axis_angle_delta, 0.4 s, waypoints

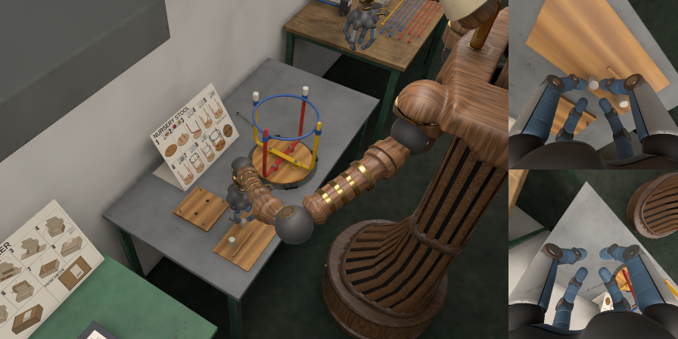R 539 -473 389, 0 0 -100, 4 100 0, 40, tips 0 -30 179, 30 0 179, 0 30 179, -30 0 179. L 568 430 85, 0 0 -100, -100 5 0, 40, tips 0 30 179, 30 0 178, 0 -29 179, -30 0 179. Base. Camera -38 1306 1579, 35 -55 -75, -84 -54 1

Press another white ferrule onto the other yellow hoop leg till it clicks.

right position: 0.0 0.0 0.0; rotation: 0.97 0.20 -0.12 0.1; gripper: 4.0; thumb: 0.0 0.0 0.0; index: 0.0 0.0 0.0; middle: 0.0 0.0 0.0; ring: 0.0 0.0 0.0
left position: 0.0 0.1 -0.4; rotation: 0.97 -0.19 0.12 0.3; gripper: 3.9; thumb: 0.0 0.0 -0.1; index: 0.0 0.0 0.0; middle: 0.0 0.0 0.0; ring: 0.0 0.0 -0.1
base: 0.0 0.0 0.0
